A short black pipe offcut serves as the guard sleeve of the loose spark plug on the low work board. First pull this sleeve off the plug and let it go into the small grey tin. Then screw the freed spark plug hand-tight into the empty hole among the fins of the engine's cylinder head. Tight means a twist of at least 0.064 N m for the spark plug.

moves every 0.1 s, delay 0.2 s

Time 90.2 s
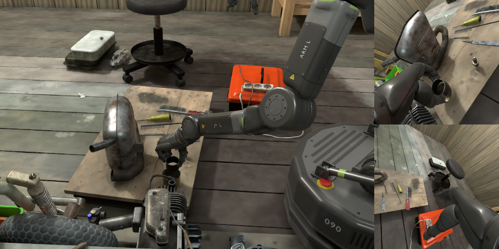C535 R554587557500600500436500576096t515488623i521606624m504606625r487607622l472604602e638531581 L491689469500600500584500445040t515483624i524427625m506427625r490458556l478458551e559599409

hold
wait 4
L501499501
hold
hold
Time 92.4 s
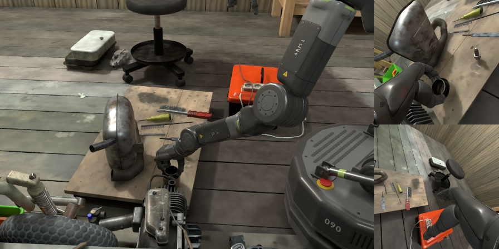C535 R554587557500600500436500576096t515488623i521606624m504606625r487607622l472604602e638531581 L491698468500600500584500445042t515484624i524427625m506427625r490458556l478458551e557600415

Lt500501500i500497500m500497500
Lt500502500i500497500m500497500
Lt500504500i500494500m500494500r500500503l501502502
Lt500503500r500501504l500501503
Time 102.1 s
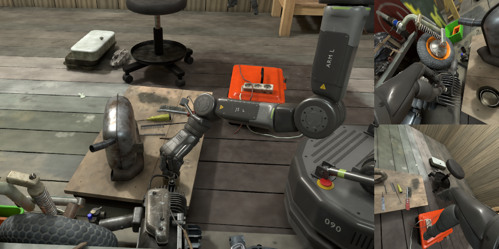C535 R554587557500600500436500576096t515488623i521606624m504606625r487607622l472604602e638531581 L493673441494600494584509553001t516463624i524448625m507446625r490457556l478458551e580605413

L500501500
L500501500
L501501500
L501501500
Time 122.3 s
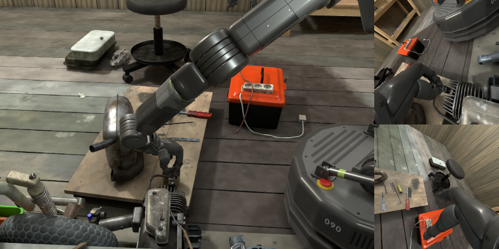C535 R554587557500600500436500576096t515488623i521606624m504606625r487607622l472604602e638531581 L492675440500600500431500427004t515463625i523446625m506443626r490457556l478458551e521568409

L500498500501445500500t500504500i500495500m500495500r500501501l500500501
L500498500501444501500t500504499i500495500m500497499r500502504l500501504
L500498499500449501500m500499499r500501503l500501503
L500498500500455501500t500500499i500499500r500501506l501502505
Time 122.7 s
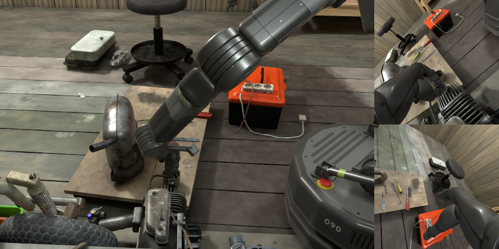C535 R554587557500600500436500576096t515488623i521606624m504606625r487607622l472604602e638531581 L492674441500600500504500400013t515467625i524441625m506438626r490458557l478459552e525562394

L501499500500459500500t500499500m500501500l500500503
L502500500500461500500r500500504l500500503
L502500500500462501500r500500502l500500502
L501499499500459501500r500500502
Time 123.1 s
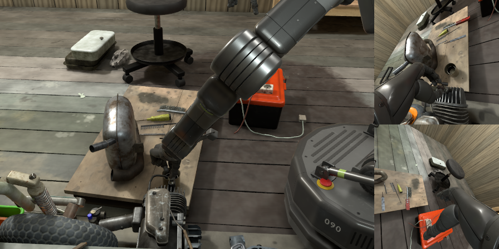C535 R554587557500600500436500576096t515488623i521606624m504606625r487607622l472604602e638531581 L492674441501600500555500416014t515468624i524439625m506439625r490459563l478460557e534564384

L499498499500452501500
L499498499500446501500r500501501l501500501
L499499500499445501500r500501501
L499499501499444501500e540551543
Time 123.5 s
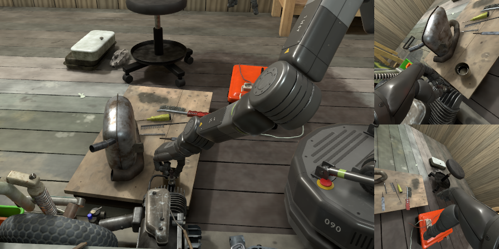C535 R554587557500600500436500576096t515488623i521606624m504606625r487607622l472604602e638531581 L492674441501600501596499472013t515467624i524439625m506439625r490459565l478460559e556581382

L499498502499444501500l500501501
L499498502499445501500
L499498503500445501500e505529564
L499499503500444501500
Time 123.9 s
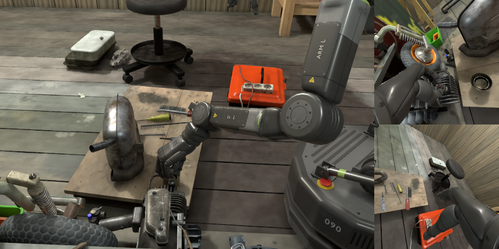C535 R554587557500600500436500576096t515488623i521606624m504606625r487607622l472604602e638531581 L492674440501600500592499539013t515467624i524439625m506439625r490460566l479461560e569599400

L499498504499444501500
L499499504499444500500
L498498504499445500500e468498558
L498498503499455500500
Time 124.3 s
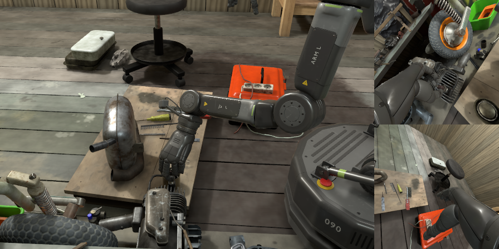C535 R554587557500600500436500576096t515488623i521606624m504606625r487607622l472604602e638531581 L493675440500600501529499596013t515468624i524440625m506439625r490460566l478461560e566605425

L498497503499474500500
hold
hold
hold
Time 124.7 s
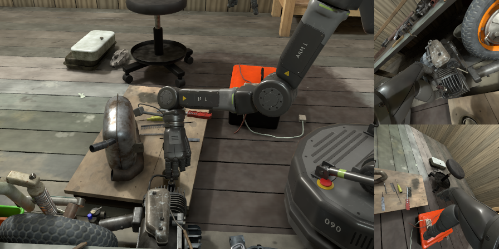C535 R554587557500600500436500576096t515488623i521606624m504606625r487607622l472604602e638531581 L493675441501600500487500599013t515468624i524440625m506439625r490460566l478461560e559603436

L500498500500502501500t500498500i500501500m500502500
L500498500500503501500t500495500i500504500m500505500
L500499500500507500500i500504500m500505500
L500499500500511500500t500495500i500505500m500505500
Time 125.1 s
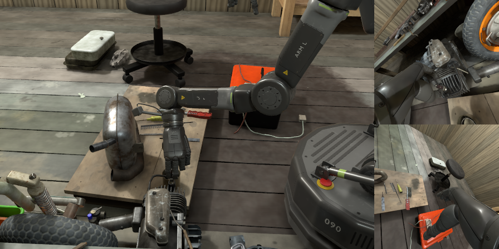C535 R554587557500600500436500576096t515488623i521606624m504606625r487607622l472604602e638531581 L492674441500600500489500599011t515466624i524440625m506440625r490460566l478461560e559604436

L500499499500521500500t500499500i500505500m500501500
L500499499500531500500t500501500i500505500
L500499499500544500500t500497499i500501500m500502499
L500499500501554500500t500492497i499500499m500504498r500500499l501500499e520496444
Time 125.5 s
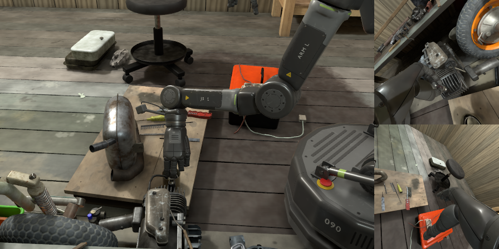C535 R554587557500600500436500576096t515488623i521606624m504606625r487607622l472604602e638531581 L492674441500600499516500599004t515465625i524446626m506444626r490460566l478461560e563605430

L501499500501559500500t501487496i499502498m500505498r500500497l501500497
L501499499500560500500t500486496i499504498m500506498
L500498499500560501500t499487496r500500497l501500497e495472434
L500498499501560501500r500500497l501500497
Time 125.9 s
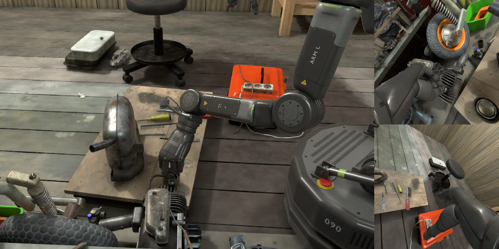C535 R554587557500600500436500576096t515488623i521606624m504606625r487607622l472604602e638531581 L492674441501600500574500567002t517463624i523446625m506445625r490460564l479461558e570601406

L500499499501560500500t497488496r500500497
L500499500501560500500e456448457
L500499501501561500500r500499497l500500498
L500499501501559499500
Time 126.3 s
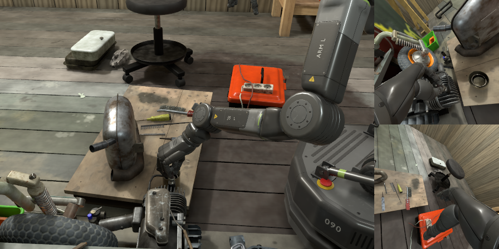C535 R554587557500600500436500576096t515488623i521606624m504606625r487607622l472604602e638531581 L493674441500600499600500490002t517463625i523447625m506445626r490460561l479461555e559585384

L500499500501549500500
L499499499501539500500i500502499r499499498l500499499
L499498499501534500500
L498498500500537500500e466483525
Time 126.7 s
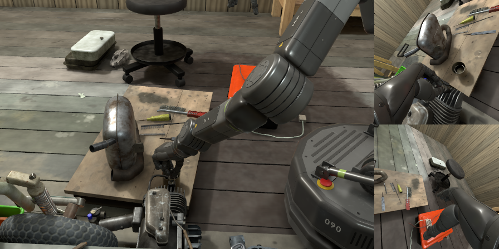C535 R554587557500600500436500576096t515488623i521606624m504606625r487607622l472604602e638531581 L493675441500600500566500425002t516463625i523448624m506445626r490460558l479461553e536565383

L498498500500545500500m499506497r500499499l500499499
L499498500500553500500
L499499500500558500500
L499499501499559500500t496489496r500498499l500499499
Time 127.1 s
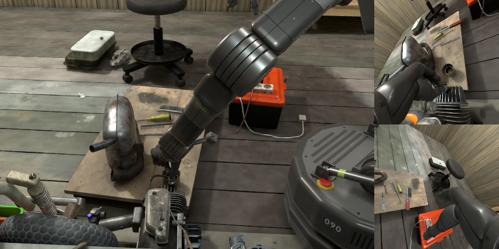C535 R554587557500600500436500576096t515488623i521606624m504606625r487607622l472604602e638531581 L493675441500600500515500401001t517462625i524447624m506445626r490459557l478459552e525561394

L499499502499561500500
L499498502499552500500
L499498502499530500500
hold
